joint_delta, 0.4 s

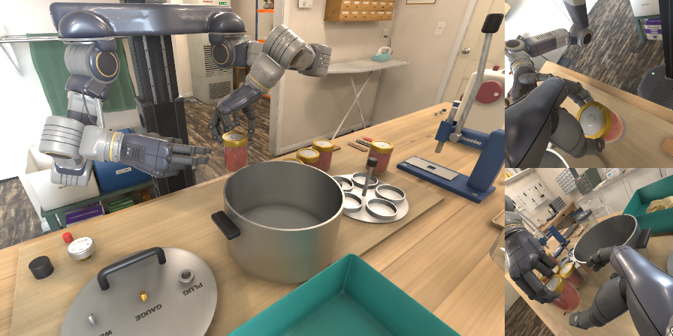R joints 58 31 -49 105 90 -78 28, 442 -95 187, -25 90 -34, 96 27 0, 81, tips 15 -1 124, 24 95 125, 6 94 125, -10 40 66, -21 39 59. L joints 28 89 -77 84 121 -87 -63, 420 31 178, 0 1 -100, 51 86 1, 57, tips 14 -10 124, 24 -82 125, 6 -82 125, -10 -43 56, -22 -42 51. Torso joints 590. Base. Camera 966 -279 450, -72 48 -50, 55 83 0

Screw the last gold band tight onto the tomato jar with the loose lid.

R419456441553380602573499t501500500i500501500m500500500r500500500l500500500 L600588506640446678871485t502470494i499516498m500515497r500500500l501500500 T499 B500500500
